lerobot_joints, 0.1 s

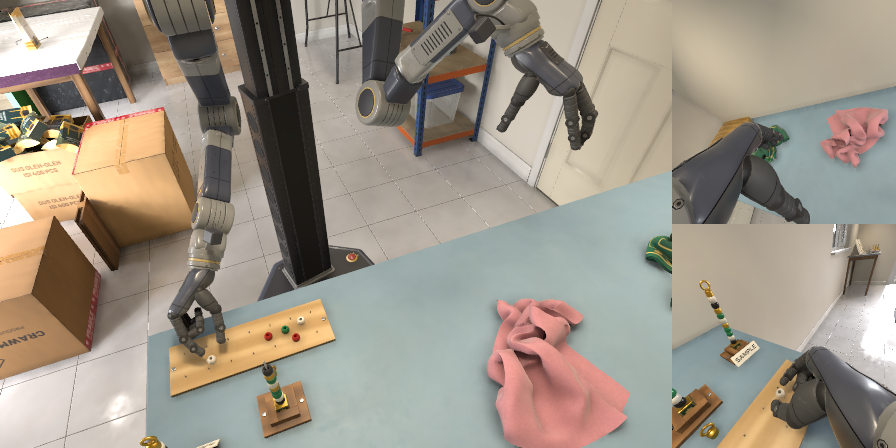R joints 13 -18 11 94 -32 -27 101, 401 -407 848, 69 5 -72, 7 -100 0, 12, tips 15 28 124, 15 67 126, 6 43 74, -10 41 66, -22 39 59. L joints -31 41 34 107 -29 -97 1, 536 200 1121, 8 -4 -100, -94 -34 -6, 96, tips 15 12 123, 21 -106 124, 4 -106 125, -13 -107 122, -28 -104 102. Torso joints 702. Base. Camera 863 -360 1485, -64 33 -69, 52 85 -8
{"right_j1.pos": 13.5, "right_j2.pos": -18.5, "right_j3.pos": 11.3, "right_j4.pos": 93.7, "right_j5.pos": -31.7, "right_j6.pos": -26.7, "right_j7.pos": 101.1, "right_grip.pos": 13, "right_thumb_x.pos": 14.8, "right_thumb_y.pos": 27.7, "right_thumb_z.pos": 124.4, "right_index_x.pos": 15.1, "right_index_y.pos": 66.5, "right_index_z.pos": 125.9, "right_middle_x.pos": 6.3, "right_middle_y.pos": 43.2, "right_middle_z.pos": 73.7, "right_ring_x.pos": -9.7, "right_ring_y.pos": 40.7, "right_ring_z.pos": 65.6, "right_little_x.pos": -21.5, "right_little_y.pos": 39.1, "right_little_z.pos": 59.5, "left_j1.pos": -30.9, "left_j2.pos": 41.4, "left_j3.pos": 33.8, "left_j4.pos": 106.6, "left_j5.pos": -29.0, "left_j6.pos": -97.1, "left_j7.pos": 1.4, "left_grip.pos": 100, "left_thumb_x.pos": 15.0, "left_thumb_y.pos": 12.0, "left_thumb_z.pos": 123.1, "left_index_x.pos": 21.1, "left_index_y.pos": -105.6, "left_index_z.pos": 124.2, "left_middle_x.pos": 4.0, "left_middle_y.pos": -106.2, "left_middle_z.pos": 125.3, "left_ring_x.pos": -12.6, "left_ring_y.pos": -106.9, "left_ring_z.pos": 121.5, "left_little_x.pos": -28.2, "left_little_y.pos": -104.4, "left_little_z.pos": 102.2, "t1.pos": 701.9, "forward.pos": 0.0, "left.pos": 0.0, "turn_left.pos": 0.0}

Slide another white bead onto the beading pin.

{"right_j1.pos": 13.6, "right_j2.pos": -16.0, "right_j3.pos": 12.5, "right_j4.pos": 89.6, "right_j5.pos": -31.6, "right_j6.pos": -24.6, "right_j7.pos": 100.4, "right_grip.pos": 11, "right_thumb_x.pos": 15.0, "right_thumb_y.pos": 28.3, "right_thumb_z.pos": 124.5, "right_index_x.pos": 15.0, "right_index_y.pos": 65.4, "right_index_z.pos": 125.9, "right_middle_x.pos": 6.1, "right_middle_y.pos": 43.3, "right_middle_z.pos": 73.9, "right_ring_x.pos": -9.7, "right_ring_y.pos": 40.8, "right_ring_z.pos": 65.7, "right_little_x.pos": -21.7, "right_little_y.pos": 39.1, "right_little_z.pos": 59.2, "left_j1.pos": -30.9, "left_j2.pos": 41.4, "left_j3.pos": 33.8, "left_j4.pos": 106.6, "left_j5.pos": -29.0, "left_j6.pos": -97.1, "left_j7.pos": 1.4, "left_grip.pos": 100, "left_thumb_x.pos": 15.0, "left_thumb_y.pos": 11.9, "left_thumb_z.pos": 123.1, "left_index_x.pos": 21.1, "left_index_y.pos": -105.6, "left_index_z.pos": 124.2, "left_middle_x.pos": 4.0, "left_middle_y.pos": -106.2, "left_middle_z.pos": 125.3, "left_ring_x.pos": -12.6, "left_ring_y.pos": -106.9, "left_ring_z.pos": 121.5, "left_little_x.pos": -28.2, "left_little_y.pos": -104.4, "left_little_z.pos": 102.2, "t1.pos": 701.9, "forward.pos": 0.0, "left.pos": 0.0, "turn_left.pos": 0.0}
